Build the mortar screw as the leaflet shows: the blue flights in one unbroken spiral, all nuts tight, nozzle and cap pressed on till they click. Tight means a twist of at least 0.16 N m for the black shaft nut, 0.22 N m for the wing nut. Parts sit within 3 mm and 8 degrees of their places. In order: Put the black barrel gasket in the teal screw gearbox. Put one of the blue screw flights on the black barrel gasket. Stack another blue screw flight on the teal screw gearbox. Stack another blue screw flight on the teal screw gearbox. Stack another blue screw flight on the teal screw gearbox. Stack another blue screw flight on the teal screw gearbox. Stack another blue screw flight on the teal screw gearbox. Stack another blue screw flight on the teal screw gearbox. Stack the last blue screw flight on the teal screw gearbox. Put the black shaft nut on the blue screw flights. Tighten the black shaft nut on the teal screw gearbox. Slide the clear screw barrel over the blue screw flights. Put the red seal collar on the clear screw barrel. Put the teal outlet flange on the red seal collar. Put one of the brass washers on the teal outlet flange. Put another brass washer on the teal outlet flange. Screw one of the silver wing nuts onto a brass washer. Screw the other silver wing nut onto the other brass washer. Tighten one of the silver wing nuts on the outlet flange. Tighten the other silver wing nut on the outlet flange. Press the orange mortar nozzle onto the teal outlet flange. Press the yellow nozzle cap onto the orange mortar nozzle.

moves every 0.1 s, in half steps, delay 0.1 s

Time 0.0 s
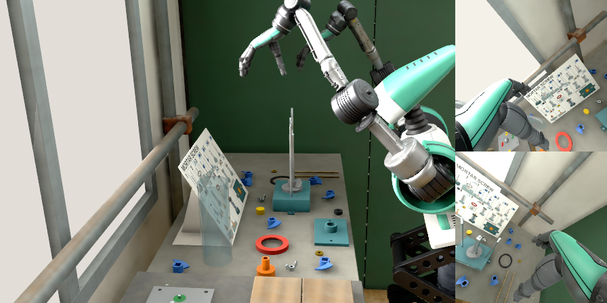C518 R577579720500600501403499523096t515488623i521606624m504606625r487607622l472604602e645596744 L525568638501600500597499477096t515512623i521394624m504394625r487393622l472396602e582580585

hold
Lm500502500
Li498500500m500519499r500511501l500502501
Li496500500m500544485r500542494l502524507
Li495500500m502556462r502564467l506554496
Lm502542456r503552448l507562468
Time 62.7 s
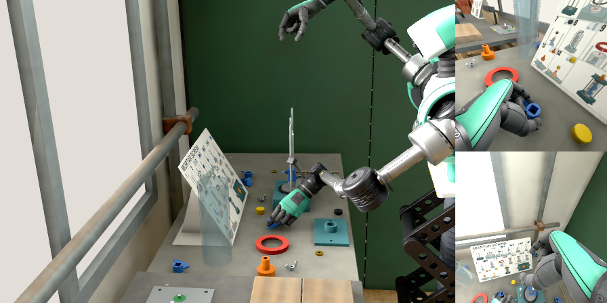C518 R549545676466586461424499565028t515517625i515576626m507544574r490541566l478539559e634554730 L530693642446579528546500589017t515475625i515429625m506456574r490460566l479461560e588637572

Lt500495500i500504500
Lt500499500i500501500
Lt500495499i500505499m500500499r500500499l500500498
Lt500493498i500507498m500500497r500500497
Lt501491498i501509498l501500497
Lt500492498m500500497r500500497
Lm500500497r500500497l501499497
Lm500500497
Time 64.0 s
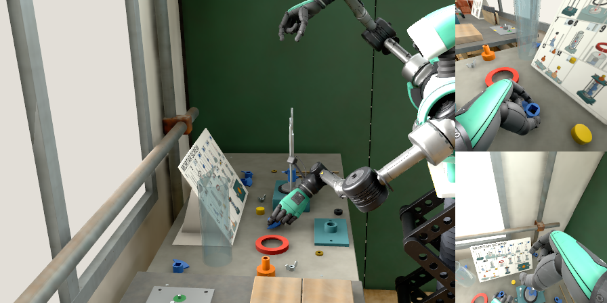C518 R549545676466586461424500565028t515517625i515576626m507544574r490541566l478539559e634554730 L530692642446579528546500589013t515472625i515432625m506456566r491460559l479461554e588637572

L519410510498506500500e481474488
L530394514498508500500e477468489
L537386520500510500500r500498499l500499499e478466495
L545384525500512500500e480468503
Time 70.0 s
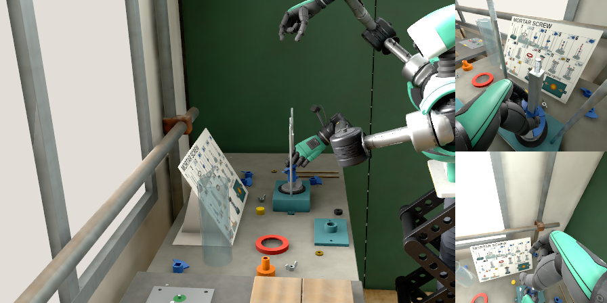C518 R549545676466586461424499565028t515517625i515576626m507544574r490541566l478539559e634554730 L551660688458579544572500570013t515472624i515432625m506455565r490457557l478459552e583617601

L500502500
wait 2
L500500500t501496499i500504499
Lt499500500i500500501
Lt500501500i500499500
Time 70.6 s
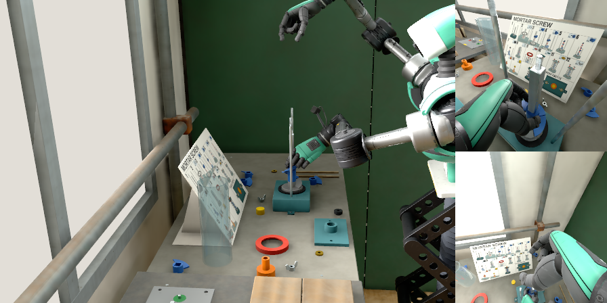C518 R549545676466586461424499565028t515517625i515576626m507544574r490541566l478539559e634554730 L551661688457579544572500570014t515473624i515432625m506455565r490457557l478459552e583618601

L500498500t500502500i500498500
Li500498499
L502494500t500503500i500497500
L510482498t500507500i500495500m500501503r500500502l500501502
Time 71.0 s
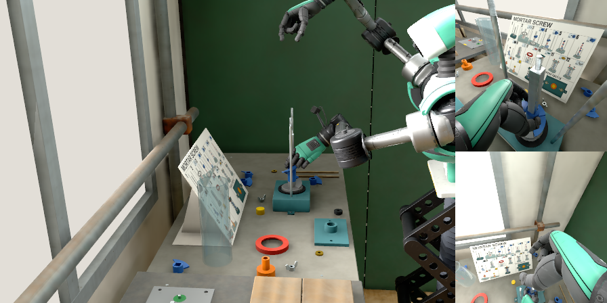C518 R549545676466586461424499565028t515517625i515576626m507544574r490541566l478539559e634554730 L551661688457579544572500570017t515475624i515430625m506455565r490457557l478459552e583618601

L521470493m500501506r500500504l500500503
L544458488m500501507r500502506l500500504
L562456477m500500506r500501504l500500503
L562466457498508499500t500502500i500499500e484494465
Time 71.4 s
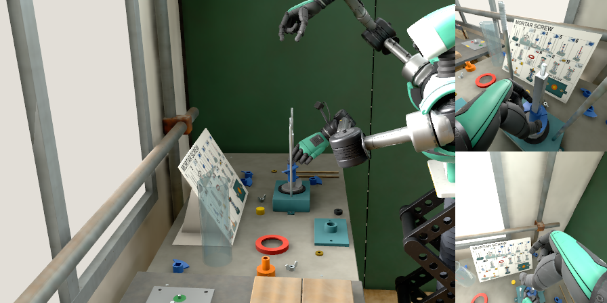C518 R549546676466586461424500565028t515517625i515576626m507544574r490541566l478539559e634554730 L555655686458579544572500570025t515481624i515425625m506456570r490458561l478459555e583617600

L543484437498520499500m500500502r500500502l500500502e474494432
L496514421495532497500r500500502e468494390
L453542414495540497500l500500501e476494360
L428556412495542497500r500501501e487490347
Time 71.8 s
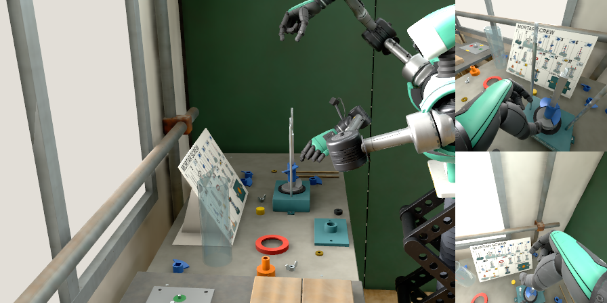C518 R549545676466586461424499565028t515517625i515576626m507544574r490541566l478539559e633554730 L563652675464580548580500560027t515482624i515424625m506457574r490459564l478459558e578616587

L429554416495542497500r500501501l501501501e501486354
L439548424495538497500e512484376
L448540436496532499500r500500501e518484401
L460530450498524499500l500501501e516488428
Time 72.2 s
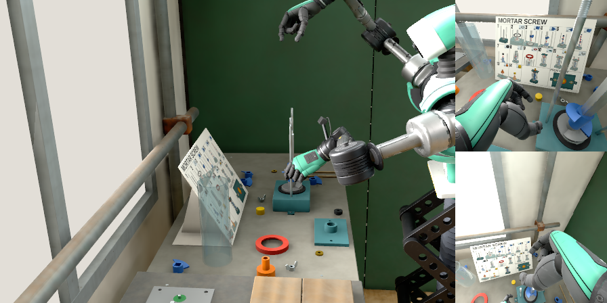C518 R549546676466586461424499565028t515517625i515576626m507544574r490541566l478539559e633554730 L550663659481582553594499535027t515483624i515424625m506457574r490460565l478460559e577613558

L469524464498518499500e513492452
L483514479e508496473
L492504494500504500500
hold
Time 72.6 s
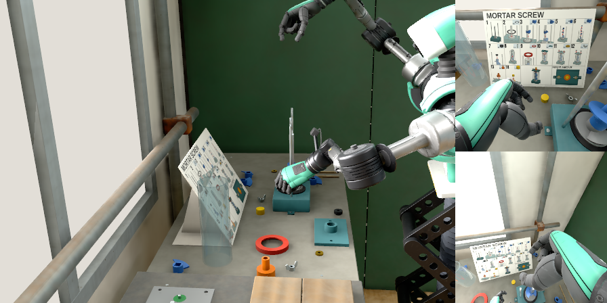C518 R549545676466586461424499565028t515517625i515576626m507544574r490541566l478539559e634554730 L543668651489583554598499522027t515483624i515424625m506457574r490460566l478461559e579611548

hold
B501501500
B505508500
B513521500
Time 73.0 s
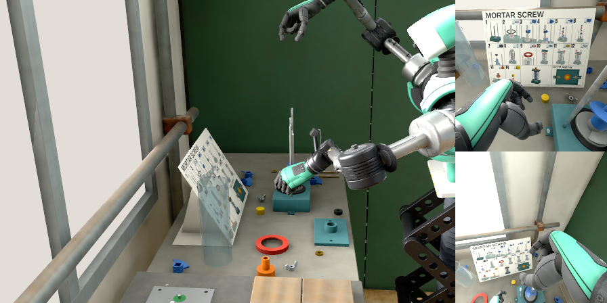C518 R549545676466586461424499565028t515517625i515576626m507544574r490541566l478539559e633554730 L543668651489583554598499522027t515483624i515424625m506457574r490460566l478461559e579611547

R494500493502500500500 L497500495 B520532500
B523535500
B519529500
B510516500
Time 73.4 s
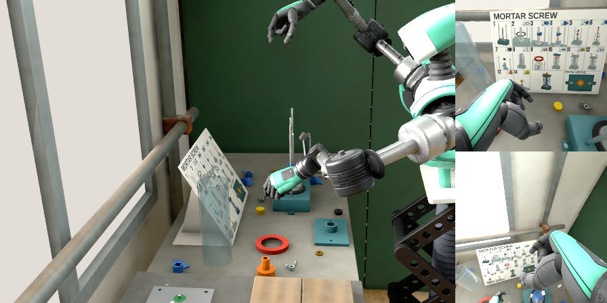C518 R537546664467586462424499565028t515517625i515576626m507544574r490541566l478539559e624554721 L532669640489583555598499522027t515483624i515424625m506457574r490460566l478461559e570611538

hold
B500500500
L508496506 B501502500
B502503500
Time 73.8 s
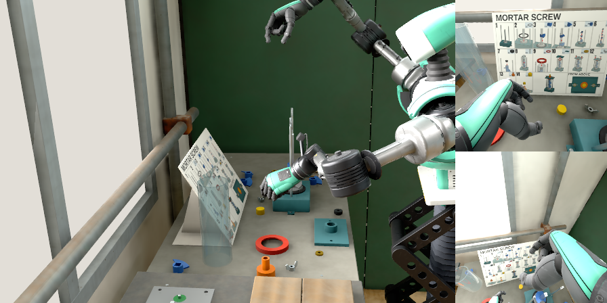C518 R538545665466586461424499565028t515517625i515576626m507544574r490541566l478539559e621554717 L531668639489583554598499521027t515483624i515424625m506457574r490460566l478461559e566611535

B503504500
B503505500
B503505500
B503505500
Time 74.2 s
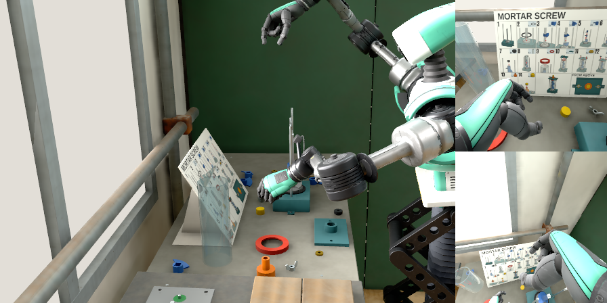C518 R534546662466586462424499565028t515517625i515576626m507544574r490541566l478539559e619554715 L528669637489583554598499522027t515483624i515424625m506457574r490460566l478461559e565611533

B504506500
B504507500
B505507500
B505508500
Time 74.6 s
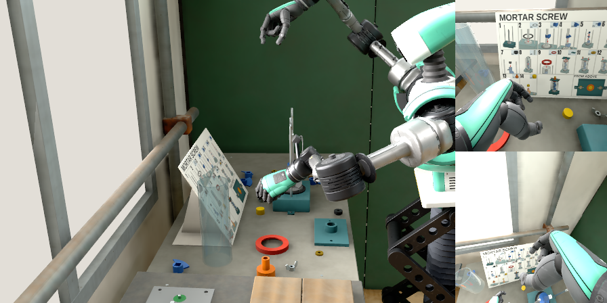C518 R532545660466586462424499565028t515517625i515576626m507544574r490541566l478539559e617554714 L527669635489583554598499522027t515483624i515424625m506457574r490460566l478461559e563611531

B506509500
B506509500
B506509500
B506509500
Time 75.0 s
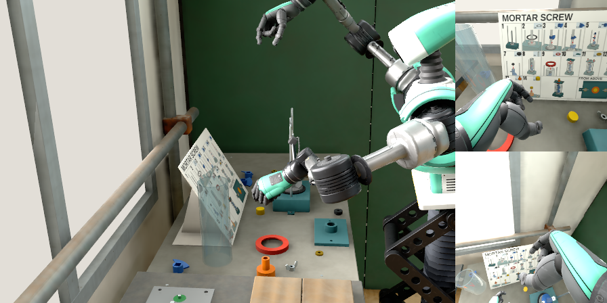C518 R529545657466586462424499565028t515517625i515576626m507544574r490541566l478539559e614554711 L524668632489583554598499522027t515483624i515424625m506457574r490460566l478461559e560611529

B506509500
B506509500
B506510500
B506510500
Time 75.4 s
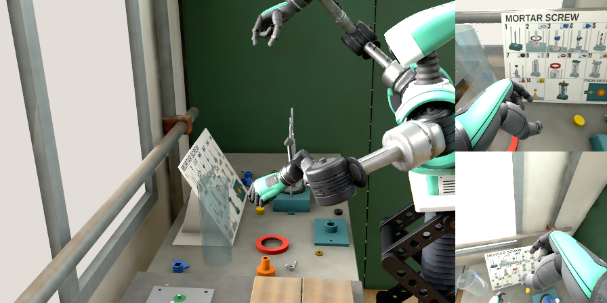C518 R526545654466586462424499565028t515517625i515576626m507544574r490541566l478539559e611554708 L520668629489583554598499522027t515483624i515424625m506457574r490460566l478461559e557611526

B506510500
B506509500
B506509500
B505508500
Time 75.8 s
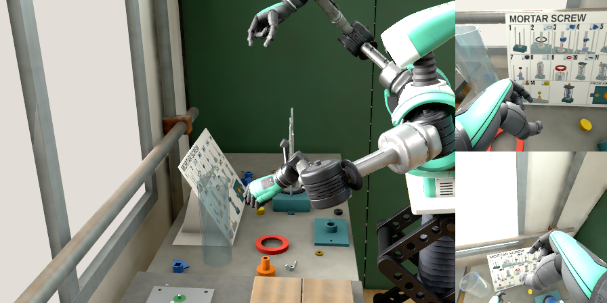C518 R523545651466586462424499565028t515517625i515576626m507544574r490541566l478539559e608554704 L517668626489583554598499522027t515483624i515424625m506457574r490460566l478461559e553611522

B505508500
B505508500
B505508500
B504507500
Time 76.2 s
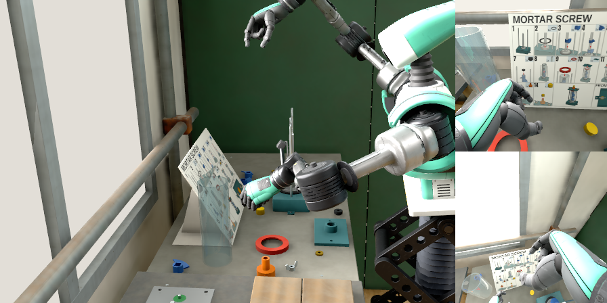C518 R520545648466586462424499565028t515517625i515576626m507544574r490541566l478539559e605554702 L514668623489583554598499522027t515483624i515424625m506457574r490460566l478461559e551611519

R500500500 B504506500
B503505500
B503504500
B502503500
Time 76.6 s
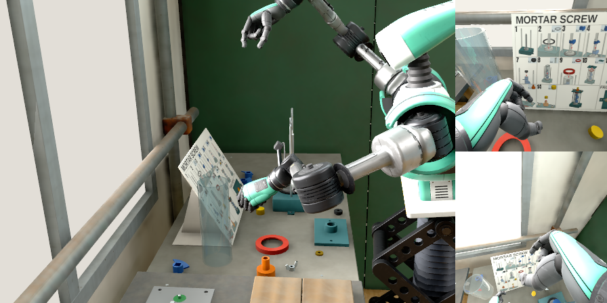C518 R518546646466586462424499565028t515517625i515576626m507544574r490541566l478539559e603554700 L512669621489583554598499522027t515483624i515424625m506457574r490460566l478461559e548611517

B502503500
hold
hold
hold
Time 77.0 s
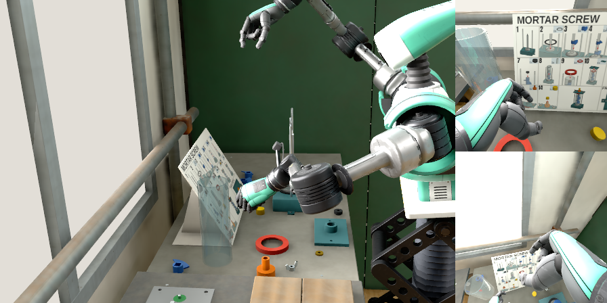C518 R517546645466586462424499565028t515517625i515576626m507544574r490541566l478539559e602554699 L511669620489583554598499522027t515483624i515424625m506457574r490460566l478461559e547611516

hold
hold
hold
hold
hold
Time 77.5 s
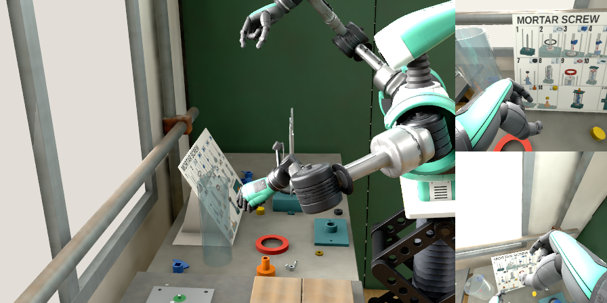C518 R517546645466586462424499565028t515517625i515576626m507544574r490541566l478539559e602554699 L511668620489583554598499522027t515483624i515424625m506457574r490460566l478461559e547611516

hold
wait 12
L504478499
L510452498500502498500
L511424495
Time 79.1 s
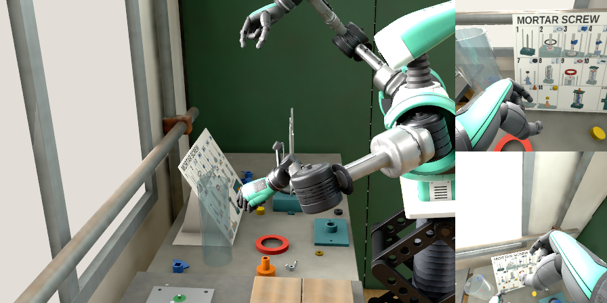C518 R517546645466586462424499565028t515517625i515576626m507544574r490541566l478539559e602554699 L512667620489583554598499522027t515483624i515424625m506457574r490460566l478461559e547611516

L513404493500504498500e496452484
L510386490e498442482
L502378483497504497500e501440479
L490374476e505442478
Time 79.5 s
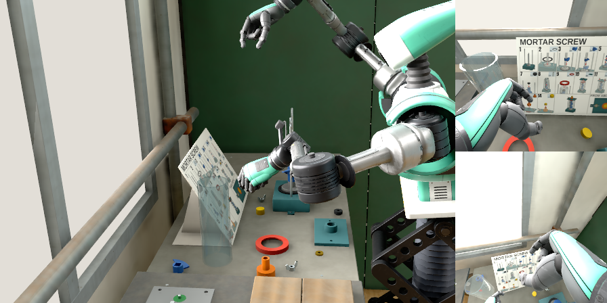C518 R517545645466586462424499565028t515517625i515576626m507544574r490541566l478539559e602554699 L514649619491583555598498520027t515483624i515424625m506457574r490460566l478461559e547602513

L478378468e510446473
L462386460e515452468
L446398451
L425420441
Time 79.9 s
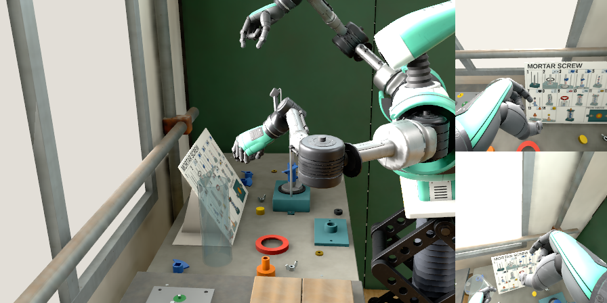C518 R517545645466586462424499565028t515517625i515576626m507544574r490541566l478539559e602554699 L508621611493584554598497519027t515483624i515424625m506457574r490460566l478461559e550590505

L411442434
L399472429
L395494430502500501500
L396518432503500503500e509512486
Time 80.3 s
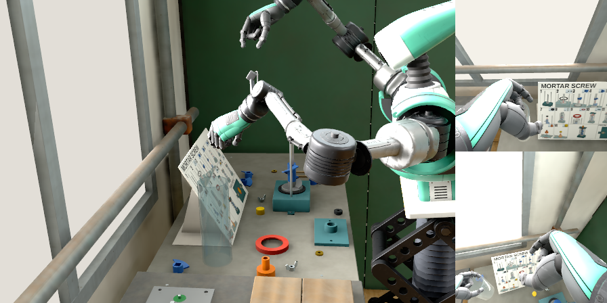C518 R517545645466586462424499565028t515517625i515576626m507544574r490541566l478539559e602554699 L489612598493584554598496518027t515483624i515424625m506457574r490460566l478461559e553589501

L398536433e506512490
L405556436501504504500
L413572442501506504500
L424590448501510504500
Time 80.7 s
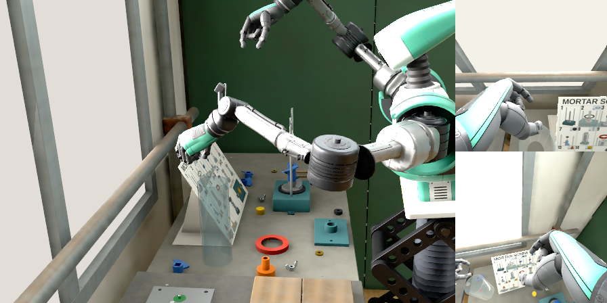C518 R517546645466586462424499565028t515517625i515576626m507544574r490541566l478539559e602554699 L471618587493583555599497516027t515483624i515424625m506457574r490460566l478461559e553591500

L436604455500512502500
L453616464500516502500
L467622473500520502500e494544518
L481628480500520502500e495546522
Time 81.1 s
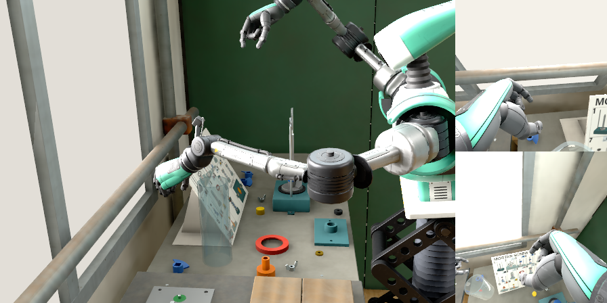C518 R517545645466586462424499565028t515517625i515576626m507544574r490541566l478539559e602554699 L457638577498583556600498507027t515483624i515424625m506457574r490460566l478461559e552599502

L491630488500520502500
L501628494500520500500
L505622497498520500500
L508606500498518500500
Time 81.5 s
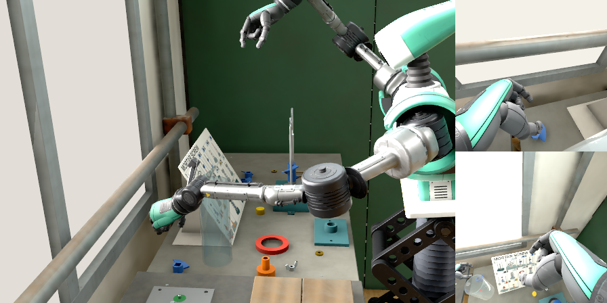C518 R517545645466586462424499565028t515517625i515576626m507544574r490541566l478539559e602554699 L455664574506583556600498492027t515483624i515424625m506457574r490460566l478461560e551610507

L509588502498514500500
L507564503500508500500
L504544501
L502522500
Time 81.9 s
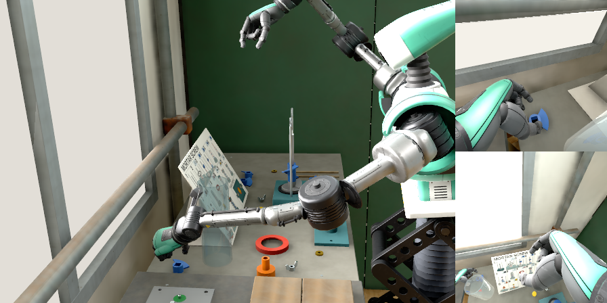C518 R517546645466586462424499565028t515517625i515576626m507544574r490541566l478539559e602554699 L457682574512583555598498482027t515483624i515424625m506457574r490460566l478461559e551620515

hold
hold
hold
hold
hold
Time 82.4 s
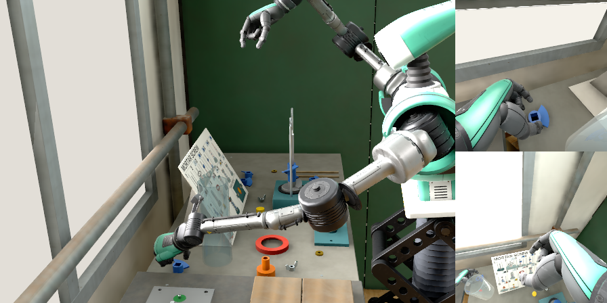C518 R517545645466586462424499565028t515517625i515576626m507544574r490541566l478539559e602554699 L457685574512583555598498482027t515483624i515424625m506457574r490460566l478461559e551622517

L500498500
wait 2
L502498500
hold
L500500500
L502508501
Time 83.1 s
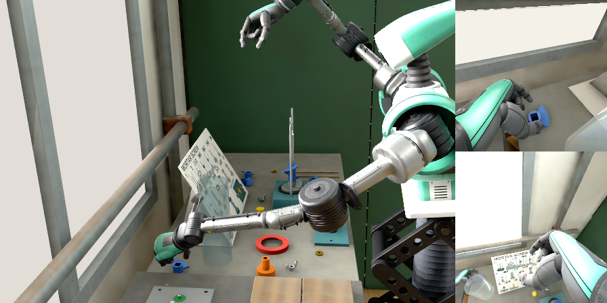C518 R517545645466586462424499565028t515517625i515576626m507544574r490541566l478539559e602554699 L457685574512583555598498482027t515483624i515424625m506457574r490460566l478461559e551622516

L505516503
L505530503
L502538501
L502536501498502500500
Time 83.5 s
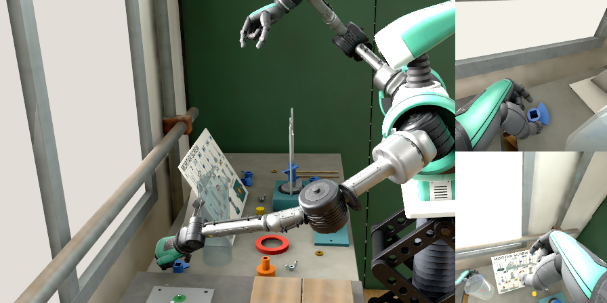C518 R517545645466586462424499565028t515517625i515576626m507544574r490541566l478539559e602554699 L458689574512583555598498482027t515483624i515424625m506457574r490460566l478461559e552623518

L500524500
L501516496500500500500
L501510496
hold
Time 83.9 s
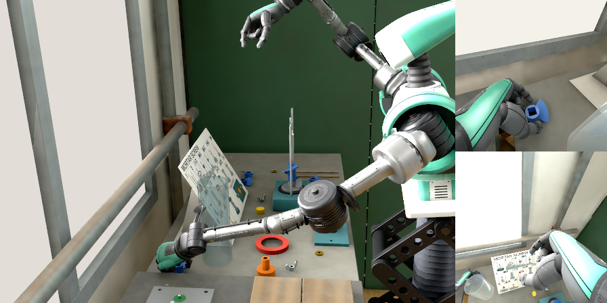C518 R518545646466586462424499565028t515517625i515576626m507544574r490541566l478539559e602554699 L458693575511584554598499481027t515483624i515424625m506457574r490460566l479461559e552625522

Lt500495500i500505500
hold
Lt500495500i500505500
Lt500496500i500505500
